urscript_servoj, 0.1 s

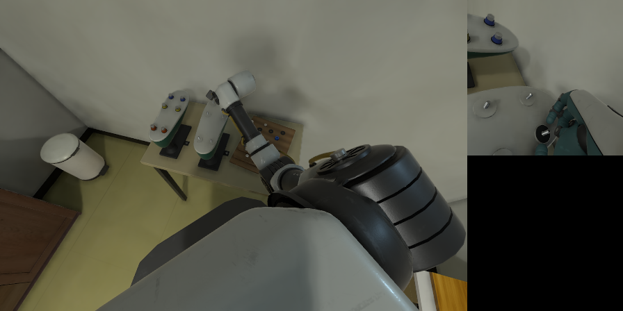R joints 19 13 90 6 -72 11, 542 -329 178, 0 0 -100, 98 -19 0, 18, tips 17 24 107, 17 70 108, 6 43 71, -9 40 62, -21 39 56. Torso joints 441. Base. Head -33 61. Camera 47 -40 785, 40 -26 -88, -54 -84 0
servoj([0.3241, 0.2200, 1.5780, 0.0977, -1.2636, 0.1942])
rq_move(208)
set_thumb([0.017, 0.024, 0.107])
set_index([0.017, 0.070, 0.108])
set_middle([0.006, 0.043, 0.071])
set_ring([-0.009, 0.040, 0.062])
set_little([-0.021, 0.039, 0.056])
set_torso([0.441])
set_base([0.000, 0.000, 0.0000])
set_head([-0.5756, 1.0668])

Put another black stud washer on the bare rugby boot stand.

servoj([0.3247, 0.2263, 1.5999, 0.1034, -1.2858, 0.1965])
set_middle([0.006, 0.043, 0.073])
set_ring([-0.009, 0.040, 0.064])
set_little([-0.021, 0.039, 0.058])
set_base([0.000, 0.000, 0.0003])
